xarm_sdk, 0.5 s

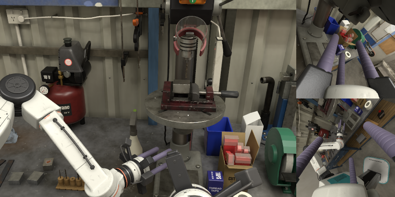R 425 -200 1404, 61 60 -52, 64 -76 -13, 116. L 681 135 1167, 99 7 -7, 10 -63 77, 54. Camera 124 -455 1776, 57 69 -44, 77 -64 0
right.set_servo_cartesian([425.4, -199.9, 1403.9, -166.3, -57.6, 28.5])
right.set_gripper_position(850)
left.set_servo_cartesian([680.9, 134.6, 1166.8, 95.2, -39.1, 90.8])
left.set_gripper_position(392)

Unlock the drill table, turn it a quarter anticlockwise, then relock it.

right.set_servo_cartesian([425.8, -198.8, 1403.9, -166.5, -57.5, 28.6])
left.set_servo_cartesian([741.3, 187.1, 1154.5, 91.5, -34.1, 76.6])
left.set_gripper_position(361)
